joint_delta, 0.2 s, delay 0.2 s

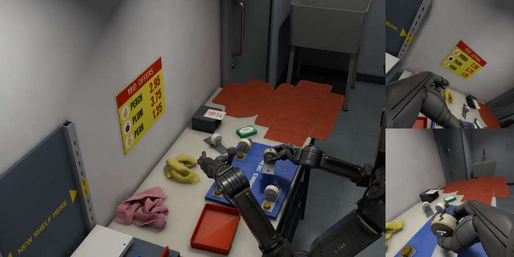R joints -6 9 -16 122 -41 -73 117, 495 -229 139, 80 13 -59, 16 -99 0, 25, tips 13 19 105, 20 57 106, 5 57 105, -9 35 47, -18 35 43. L joints 35 29 -10 107 69 -66 73, 576 125 383, 6 -97 -22, -97 -11 22, 81, tips 13 10 103, 18 -89 104, 3 -89 105, -11 -90 102, -24 -88 86. Torso joints 791. Base. Camera 162 1170 1249, 36 -75 -56, -91 -41 -4

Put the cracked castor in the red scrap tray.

R578422397403454508494485t504525492i498486496m500488495r500500500l500500500 L500500500501501499501500 B500500500
